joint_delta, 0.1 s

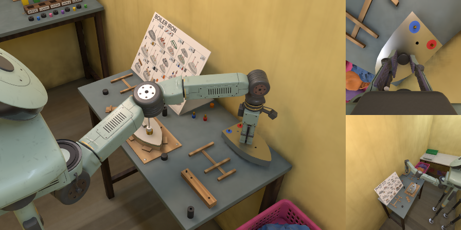R joints -19 107 96 53 74 96 17, 881 -90 71, 0 1 -100, 77 63 1, 30. Torso joints 604. Base. Camera 122 -726 1023, 41 62 -67, 83 -55 0

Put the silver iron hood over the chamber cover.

R405537467614472511472490 B500500500
